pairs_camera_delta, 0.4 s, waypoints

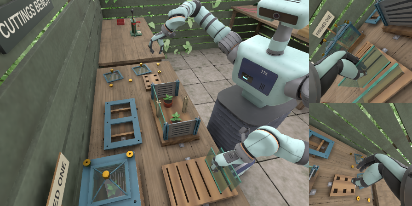R 11 -288 877, 0 72 69, -95 -21 22, 29, tips 13 19 104, 20 60 105, 6 60 105. L 239 246 593, 0 72 69, 98 -13 14, 0, tips 13 -32 104, 20 -46 105, 5 -45 106. Base. Camera 690, -1 -72 -69

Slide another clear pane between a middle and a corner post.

R: position x=+0 y=+0 z=+0 thumb thumb_x=+0 thumb_y=+0 thumb_z=+0 index index_x=+0 index_y=+0 index_z=+0 middle middle_x=+0 middle_y=+0 middle_z=+0 | L: position x=-4 y=-81 z=-47 grip=-1 thumb thumb_x=+1 thumb_y=-7 thumb_z=-2 index index_x=-1 index_y=+3 index_z=-1 middle middle_x=+0 middle_y=+4 middle_z=-2 | base forward=+0 left=+0 turn_left=+0.0
